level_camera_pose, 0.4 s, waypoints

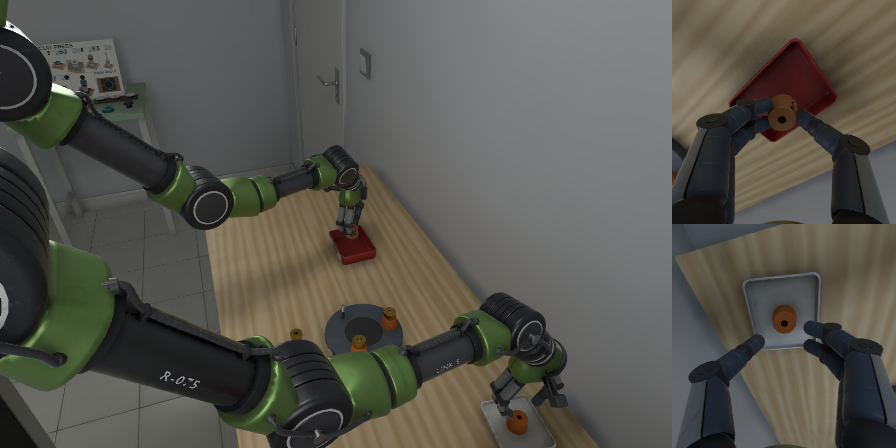R 321 750 491, 0 100 0, -98 0 -19, 43, tips 0 -30 145, 12 30 146, -12 29 147. L 29 742 1030, 0 100 0, 46 0 89, 24, tips 0 21 145, 12 -20 146, -12 -21 146. Base. Camera 817, -1 58 82, 100 2 0
R580687373500600500402500481043t500500500i500500500m500500500 L507686508500600500546500589024t500500500i500500500m500500500 B500500500

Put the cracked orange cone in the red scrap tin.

R580687373500600500402500481042 L507692507500600500546500589009t500491497i500507498m500508498
